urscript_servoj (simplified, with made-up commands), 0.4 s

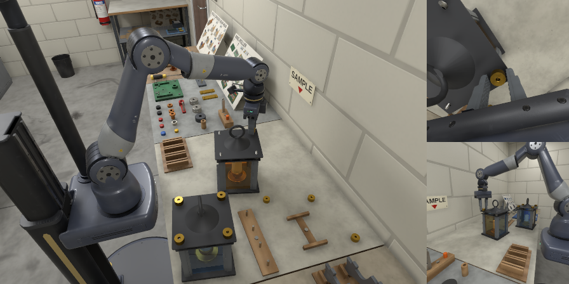R joints -9 37 70 0 74 -141, 562 75 1053, 0 0 -100, 51 86 0, 30. Torso joints 535. Base. Camera 257 -685 1652, 16 76 -63, 97 -24 -5
servoj([-0.1490, 0.6402, 1.2173, -0.0024, 1.2856, -2.4591])
rq_move(185)
set_torso([0.535])
set_base([0.000, 0.000, 0.0000])

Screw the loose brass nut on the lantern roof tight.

servoj([-0.1492, 0.6406, 1.2176, -0.0025, 1.2858, -2.4086])
rq_move(255)
set_base([0.000, 0.000, 0.0001])
